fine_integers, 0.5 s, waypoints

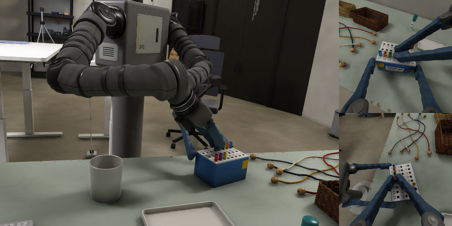R 614 -346 94, 29 64 -71, 91 -42 0, 8. L 592 -330 59, 74 -34 -57, -42 -91 0, 119. Camera 887 -1040 372, -51 82 -27, 83 54 8
61413,-34650,9426,-21715,-13852,-8918,751,59173,-32958,5949,25627,-5645,13342,11899

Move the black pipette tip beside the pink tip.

61428,-34654,9152,-21738,-13853,-8914,2253,59168,-32964,5947,25620,-5636,13330,10800
